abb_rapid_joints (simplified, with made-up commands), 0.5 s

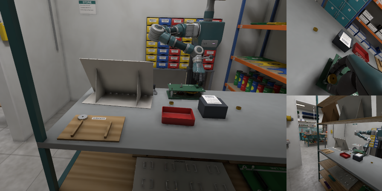R joints 88 58 -119 135 -153 71 -82, 426 -148 82, 0 0 -100, 100 -6 0, 27, tips 15 25 125, 24 68 126, 6 66 125, -10 41 59, -22 40 54. Torso joints 762. Base. Camera 1528 -601 455, -92 5 -39, 5 100 2
MoveAbsJ [88.3,57.9,-119.0,134.6,-152.6,70.7,-81.6], v10, fine, tool0;
g_MoveTo 26.9;
Set_thumb [14.8,25.0,124.7];
Set_index [23.7,68.0,126.1];
Set_middle [6.0,65.9,124.9];
Set_ring [-9.8,41.0,59.3];
Set_little [-21.6,40.0,53.7];
Set_torso [762.3];
Set_base [0.0,0.0,0.0];

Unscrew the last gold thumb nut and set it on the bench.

MoveAbsJ [84.6,37.5,-110.7,122.2,-122.4,106.1,-24.8], v200, fine, tool0;
g_MoveTo 35.4;
Set_thumb [14.9,21.9,124.9];
Set_index [23.7,72.0,125.0];
Set_middle [6.2,72.3,125.6];
Set_ring [-9.8,41.0,63.6];
Set_little [-21.8,39.9,57.2];
Set_base [0.0,0.1,0.0];
